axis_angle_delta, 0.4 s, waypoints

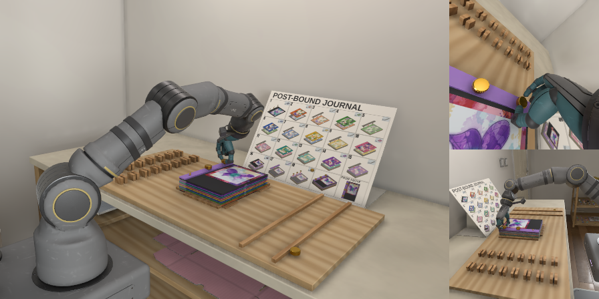R 601 64 891, 0 -1 -100, 38 93 -1, 13, tips 15 21 91, 14 58 92, 5 37 60. Base. Camera -265 -634 1254, 75 60 -28, 64 -77 5

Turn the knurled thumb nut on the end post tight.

position: -0.1 -0.2 -0.1; rotation: 0.04 0.00 1.00 16.8; gripper: 1.4; thumb: 0.0 0.0 0.0; index: 0.0 -0.1 0.0; middle: 0.0 0.0 0.1
base: 0.0 0.0 0.0
